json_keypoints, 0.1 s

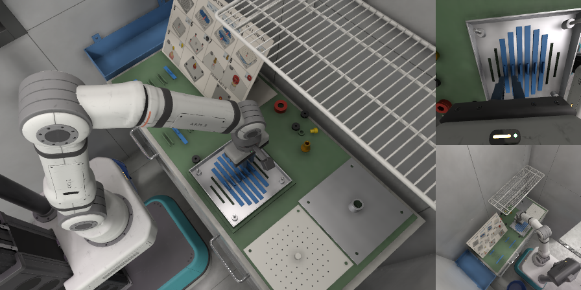R 486 -156 58, 0 1 -100, -100 0 0, 16. Base. Camera 262 -434 868, 21 41 -89, 80 -60 -9
{"arm": {"points": [486.2, -156.7, 178.3, 504.2, -156.0, 58.3, 468.5, -156.1, 58.3]}, "base": [0.0, 0.0, 0.000]}

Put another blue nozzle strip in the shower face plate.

{"arm": {"points": [468.3, -114.2, 188.7, 489.3, -113.3, 68.7, 447.8, -113.5, 68.6]}}
